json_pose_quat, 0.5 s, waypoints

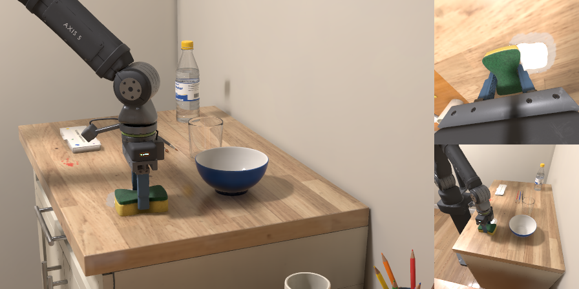R 273 383 23, 0 0 -100, -99 10 0, 45. Camera 1515 30 559, -88 36 -32, 38 93 1
{"arm": {"position": [0.273, 0.383, 0.023], "rotation": [0.002, -0.670, 0.742, 0.001], "gripper": 0.045}}

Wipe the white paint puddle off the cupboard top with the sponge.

{"arm": {"position": [0.273, 0.383, 0.021], "rotation": [0.002, -0.670, 0.743, 0.001], "gripper": 0.043}}
